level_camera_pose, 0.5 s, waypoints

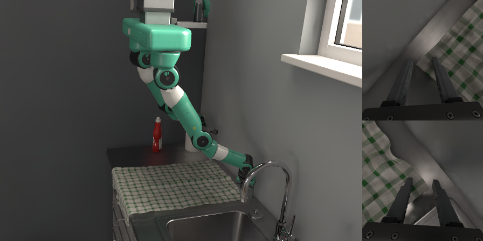R 365 907 1574, 18 89 42, 91 1 -42, 38. L 235 907 1966, 41 89 -19, -42 0 -91, 38. Base. Camera 927, 2 33 94, 100 -6 0
R591727643518589542591501458038 L559727741541589481458500409038 B500500500

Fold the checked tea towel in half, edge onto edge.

R591728643518589542591501458038 L559728741541589481458500409038
